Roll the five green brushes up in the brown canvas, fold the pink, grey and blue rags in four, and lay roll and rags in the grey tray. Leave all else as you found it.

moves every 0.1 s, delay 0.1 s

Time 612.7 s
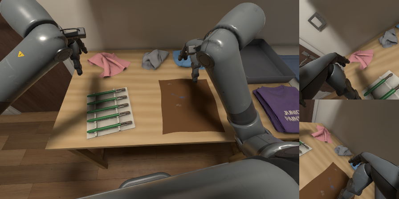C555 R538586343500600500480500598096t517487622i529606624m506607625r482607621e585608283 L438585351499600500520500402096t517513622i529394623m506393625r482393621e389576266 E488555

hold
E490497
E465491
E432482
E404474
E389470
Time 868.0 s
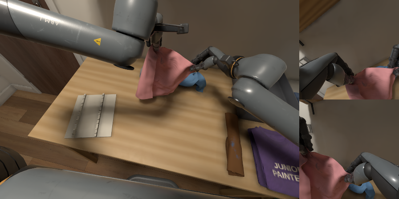C555 R544588349442577527518480596000t516539625i524553626m506550626r487548621e624580244 L508570354515596524488526404000t515463625i524449625m506448626r487452621e409516301 E508555

R506487497501500490500 L498507501499512498500
R506487497501500490500 L498507501499512498500
R505487497501501490500 L498507501499512498500
R505487497501501490500 L498507501499511497500
R505488497501500491500 L498507501499510497500
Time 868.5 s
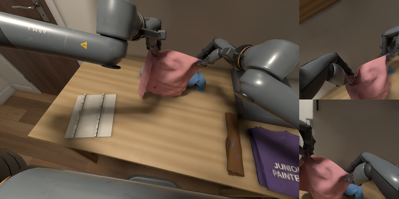C555 R548581347458586529515475596000t516539625i524553626m506550626r487548621e626572247 L507574354524595518468525409000t515463625i524449625m506448626r487452621e402521297 E508555

R503492498500500495500 L498504500500507499500
hold
hold
L501500500
hold
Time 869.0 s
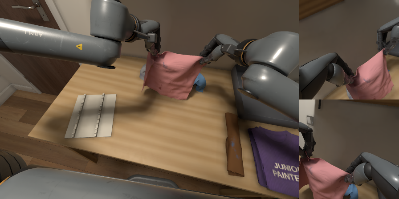C555 R549579347461588529513475596000t516539625i524553626m506550626r487548621e627570247 L507575354526595516462526411000t515463625i524449625m506448626r487452621e400522296 E508555

hold
R500500500
hold
hold
hold
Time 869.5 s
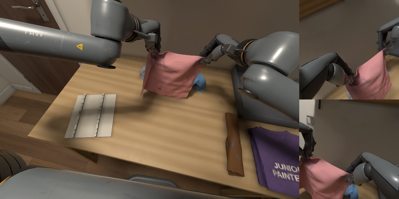C555 R549579347461588529513475596000t516539625i524553626m506550626r487548621e627570247 L507575354526595516462526411000t515463625i524449625m506448626r487452621e400522296 E508555

hold
hold
hold
hold
hold
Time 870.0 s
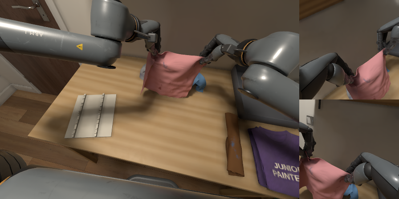C555 R549579347461588529513475596000t516539625i524553626m506550626r487548621e627570247 L507575354526595516462526411000t515463625i524449625m506448626r487452621e400522296 E508555

hold
hold
hold
hold
hold
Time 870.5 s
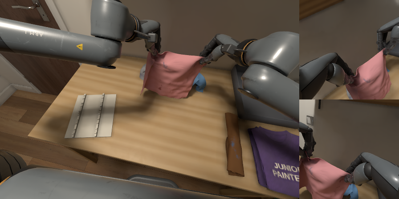C555 R549579347461588529513475596000t516539625i524553626m506550626r487548621e627570247 L507575354526595516462526411000t515463625i524449625m506448626r487452621e400522296 E508555

hold
hold
hold
hold
hold
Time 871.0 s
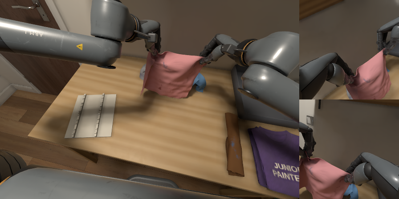C555 R549579347461588529513475596000t516539625i524553626m506550626r487548621e627570247 L507575354526595516462526411000t515463625i524449625m506448626r487452621e400522296 E508555

hold
hold
hold
hold
hold
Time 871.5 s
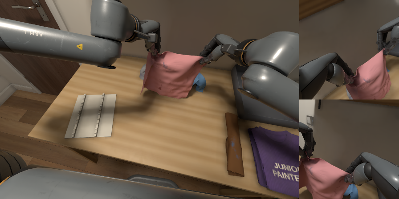C555 R549579347461588529513475596000t516539625i524553626m506550626r487548621e627570247 L507575354526595516462526411000t515463625i524449625m506448626r487452621e400522296 E508555

hold
hold
hold
hold
hold
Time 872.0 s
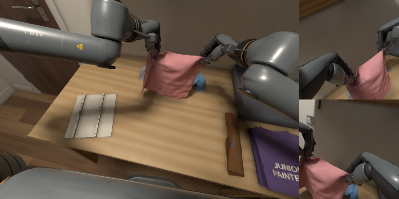C555 R549579347461588529513475596000t516539625i524553626m506550626r487548621e627570247 L507575354526595516462526411000t515463625i524449625m506448626r487452621e400522296 E508555

hold
hold
hold
hold
hold
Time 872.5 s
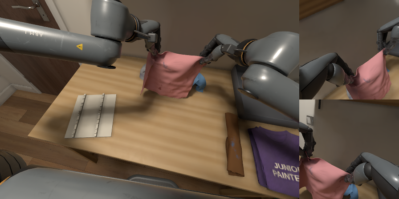C555 R549579347461588529513475596000t516539625i524553626m506550626r487548621e627570247 L507575354526595516462526411000t515463625i524449625m506448626r487452621e400522296 E508555

hold
hold
R498495500502500498500 L499503500497499495500
R496491500503501496500 L499507500495499491500
R494489499503501495500 L498508501495499489500
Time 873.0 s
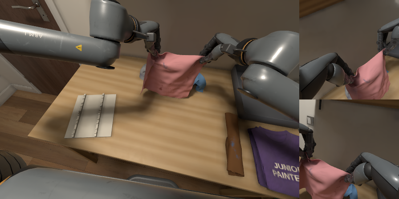C555 R549577347464588531513472595000t516539625i524553626m506550626r487548621e626570249 L507577354532594513465524410000t515463625i524449625m506448626r487452621e398524295 E508555

R494489499503501495500 L499508501495499489500
R495489499503501496500 L499508501494499489500
R496490499504501496500 L499508501494499489500
R496490500504501495500 L499508500494499490500
R495489500503501495500 L499508500495499490500
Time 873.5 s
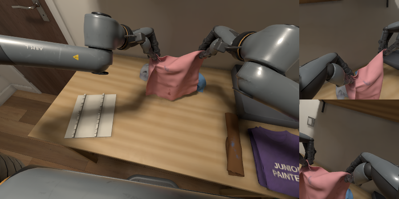C555 R546571347473589538512464593000t516539625i524553626m506550626r487548621e625569254 L507581354550586504471521406000t515463625i524449625m506448626r487452621e395530293 E508555

R494489499503501496500 L499508501495499489500
R495489499503501496500 L499509501494499489500
R496490499503501495500 L499508500494499489500
R495490499503501495500 L500508500495499489500
R494491500503501496500 L501508500495499489500
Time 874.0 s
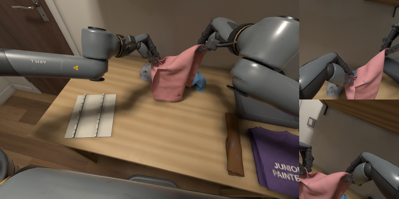C555 R544566347482588543511458590000t516539625i524553626m506550626r487548621e624567260 L508585354567574497477517404000t515463625i524449625m506448626r487452621e392538292 E508555

R494493500503501496500 L502508500494499489500
R494494500504501495500 L503508500494499489500
R493494500504501495500 L504508499495499489500
R493494500503501496500 L504508499495499490500
R494493499503501496500 L503507500494499490500
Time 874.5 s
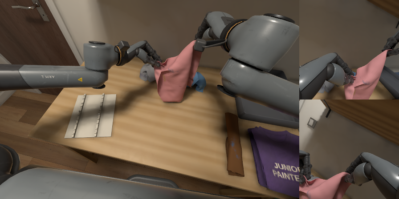C555 R541562347490587549509452587000t516539625i524553626m506550626r487548621e621566266 L510589353580559491482510402000t515463625i524449625m506448626r487452621e390551291 E508555

R494493499503501495500 L503507500494499489500
R494494500503501495500 L504508499495499489500
R493493500503501495500 L503508500495499489500
R493493500503501495500 L503508499495499489500
R494494500504501496500 L504508499495498489500
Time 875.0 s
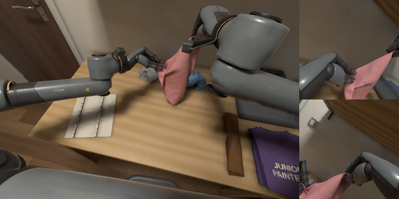C555 R538558347499584554505446584000t516539625i524553626m506550626r487548621e618564272 L512593353591540487485503401000t515463625i524449625m506448626r487452621e391568287 E508555

R494494499503501496500 L504508499495498490500
R496496499 L502505500497499494500
R499499500501500499500
R500500500
hold
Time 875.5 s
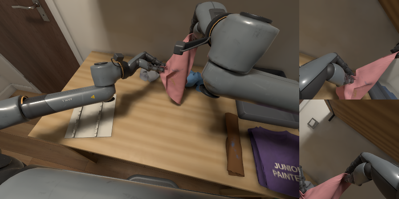C555 R536557347503582557504443582000t516539625i524553626m506550626r487548621e616563275 L514595353594531487487500401000t515463625i524449625m506448626r487452621e392577284 E508555

hold
hold
L500501500t503486495i500505498m500502498r500497500
Lt502500498i501494500m500492499r499490501
L500501500t502511499i501485501m500485499r498478502
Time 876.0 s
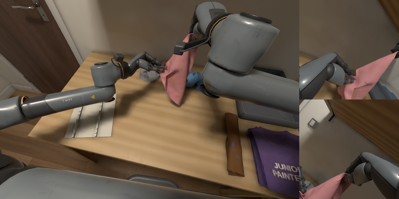C555 R536557347503582557504443582000t516539625i524553626m506550626r487548621e616563275 L514595353594531487487500401000t515463624i524449625m506446625r487449621e392578284 E508555

L500501500t502513499i502483500m500486500r499485500
L500501499t501513500i501485500m500489500
L500501499t500506500i501493499m500495500r500496499
L500500500m500498500
hold
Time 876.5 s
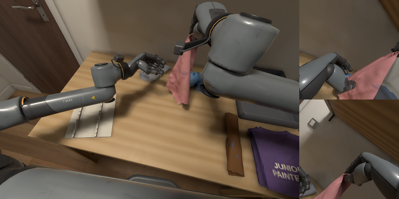C555 R536557347503582557504443582000t516539625i524553626m506550626r487548621e616563275 L514595353594531487487500401029t517476624i526431625m506431625r486432621e392578284 E508555

hold
hold
L494501501
L489502502
L487503503
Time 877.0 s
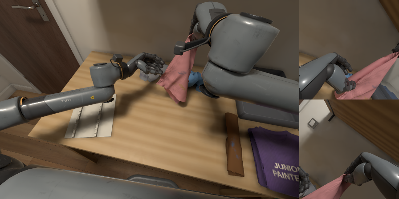C555 R536557347503582557504443582000t516539625i524553626m506550626r487548621e616563275 L511596353594531487487500401029t517476624i526431625m506431625r485431621e391577283 E508555

L487502503
L487502503
L488503502
L489505501
L490507501
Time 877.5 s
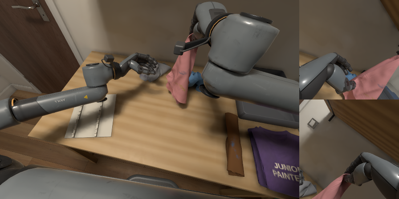C555 R536557347503582557504443582000t516539625i524553626m506550626r487548621e616563275 L504598354594531487487500401029t517476624i526431625m506431625r485431621e389576280 E508555

L491508501
L492509501
L492509501
L492509501
L491508501
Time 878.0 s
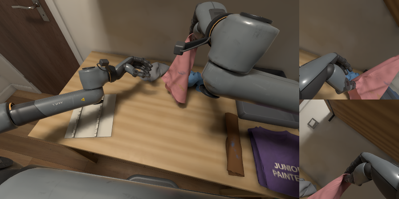C555 R536557347503582557504443582000t516539625i524553626m506550626r487548621e616563275 L500603355594531487487500401029t517476624i526431625m506431625r485431621e388577277 E508555

L492507500
L495505500
hold
hold
hold
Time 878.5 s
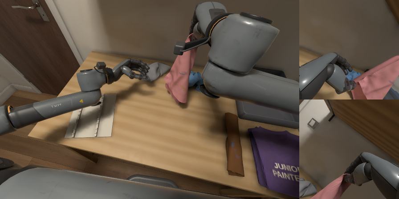C555 R536557347503582557504443582000t516539625i524553626m506550626r487548621e616563275 L497605355594531487486500401029t517476624i526431625m506431625r485431621e387578275 E508555

hold
hold
hold
hold
hold
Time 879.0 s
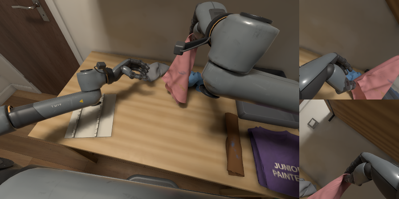C555 R536557347503582557504443582000t516539625i524553626m506550626r487548621e616563275 L497605355594531487486500401029t517476624i526431625m506431625r485431621e387577275 E508555

hold
hold
hold
hold
hold
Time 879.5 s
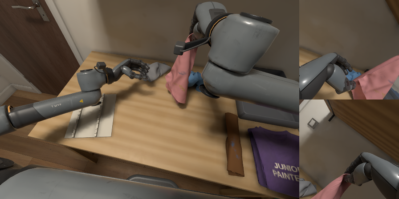C555 R536557347503582557504443582000t516539625i524553626m506550626r487548621e616563275 L497605355594531487486500401029t517476624i526431625m506431625r485431621e387577275 E508555

hold
hold
hold
hold
hold
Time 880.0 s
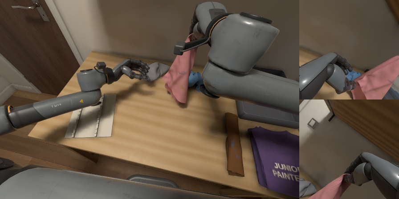C555 R536557347503582557504443582000t516539625i524553626m506550626r487548621e616563275 L497605355594531487486500401029t517476624i526431625m506431625r485431621e387577275 E508555

hold
hold
L506501500500503500500
L512502501499505499500
L514502502499506499500
L514502502500506499500e509502514
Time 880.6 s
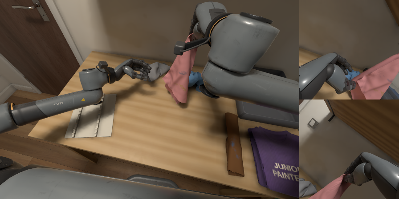C555 R536557347503582557504443582000t516539625i524553626m506550626r487548621e616563275 L501605355594530482482499402029t517476624i526431625m506431625r485431621e389577280 E508555

L514502501500506499500e509503513
L513502501500506499500
L513502501500506499500
L513503501500505500500
L512502499500503500500
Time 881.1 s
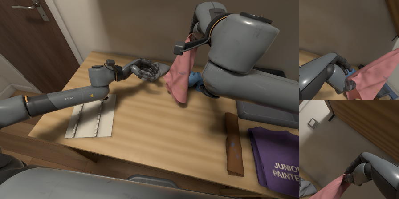C555 R536557347503582557504443582000t516539625i524553626m506550626r487548621e616563275 L508606356592528471470500405029t517476624i526431625m506431625r485431621e395577288 E508555

L510502498500502499500
L510502497
L510502496
L509502496500501500500
L509502497
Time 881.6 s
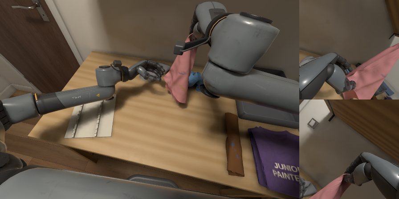C555 R536557347503582557504443582000t516539625i524553626m506550626r487548621e616563275 L514608354591527469467500405029t517476624i526431625m506431625r485431621e397580290 E508555

L510502497
L510503496500501499500
L509503496
L509502497
L506501498
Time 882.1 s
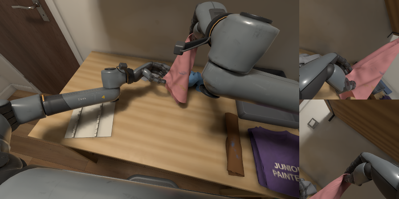C555 R536557347503582557504443582000t516539625i524553626m506550626r487548621e616563275 L519609352591526467466500406029t517476624i526431625m506431625r485431621e400583291 E508555

hold
hold
hold
hold
hold
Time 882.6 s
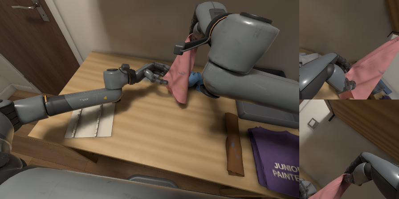C555 R536557347503582557504443582000t516539625i524553626m506550626r487548621e616563275 L520609352591526467466500406029t517476624i526431625m506431625r485431621e400583291 E508555

hold
hold
hold
Lt500496500i500502500m500503500r500504499
Lt500494500i500504500m500505500r501506499
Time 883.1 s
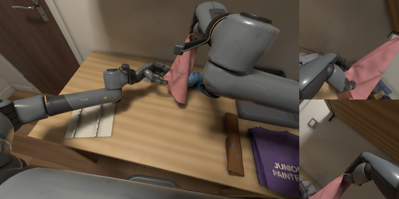C555 R536557347503582557504443582000t516539625i524553626m506550626r487548621e616563275 L520609352591526467466500406029t517476624i526431625m506431625r485431621e400583291 E508555

Lt500494500i500504500m500505500
Lt500495500i500505500m500505500r500505500
Lt500496500i500505500m500505500r500504500
Lt500496500i500505500m500505500r500504500
Lt500496500i500505500m500505500r500504500
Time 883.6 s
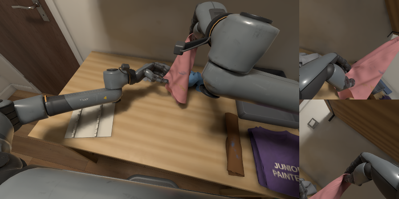C555 R536557347503582557504443582000t516539625i524553626m506550626r487548621e616563275 L520609352591526467466500406014t517468624i525438625m506439625r486439621e400583291 E508555

Lt500496500i500505500m500505500r500504500
Lt500495500i500505500m500505500r500504500
Lt500495500i500505500m500506500r500504500
Lt500495500i499505500m500506500r500504500
Lt500495500i499506500m500506500r500504500
